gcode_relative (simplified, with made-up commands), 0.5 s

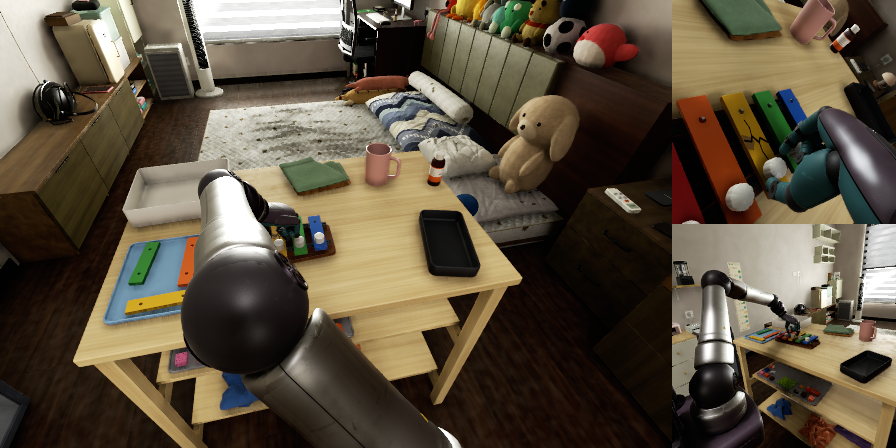R 583 258 67, -1 1 -100, 68 -74 -1, 18, tips 15 24 124, 15 70 126, 6 44 74, -10 40 66, -21 39 60. Camera 25 152 612, 75 -4 -67, -5 -100 0

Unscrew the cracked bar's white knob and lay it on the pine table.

G91 G1 X-0.3 Y-0.5 Z-1.2 A-0.3 B-0.2 C-29.4 S9.5
M100 (thumb) -0.1 5.7 0.0
M100 (index) -0.4 -6.3 -0.7
